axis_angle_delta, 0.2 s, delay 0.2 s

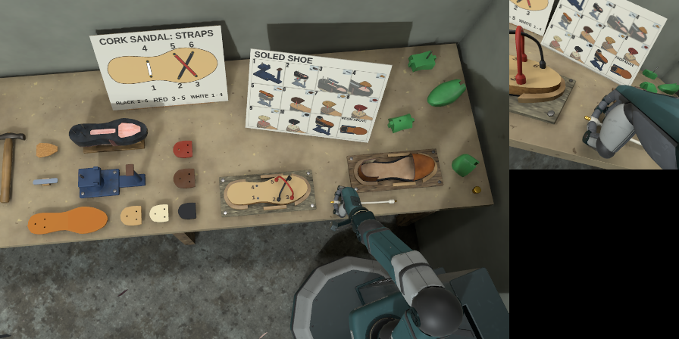R 35 -433 15, 27 -17 -95, -50 -87 1, 0, tips 18 35 106, 19 56 107, 6 44 64. Base. Camera 394 -233 1482, -10 -26 -96, -93 35 0

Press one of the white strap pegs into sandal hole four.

position: 2.7 0.3 4.0; rotation: -0.16 0.51 0.85 14.7; gripper: 0.0; thumb: 0.0 0.8 -0.4; index: 0.1 -0.7 -0.4; middle: 0.0 0.1 -0.1
base: 0.0 0.0 0.0
